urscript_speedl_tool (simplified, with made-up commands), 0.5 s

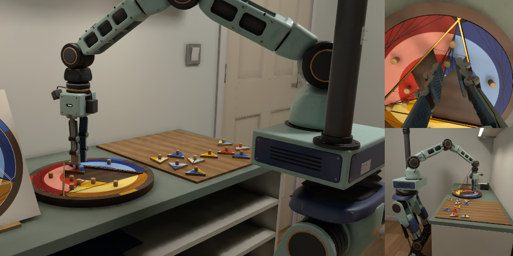R -307 349 1128, -1 100 0, 25 1 97, 24. Base. Camera 410, 1 22 98, 100 -4 0

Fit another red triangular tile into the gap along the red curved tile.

speedl(in_tool([-0.143, 0.146, -0.043, 0.00, 0.00, 0.64]), a=5)
rq_move(211)
set_base([0.000, 0.000, 0.000])
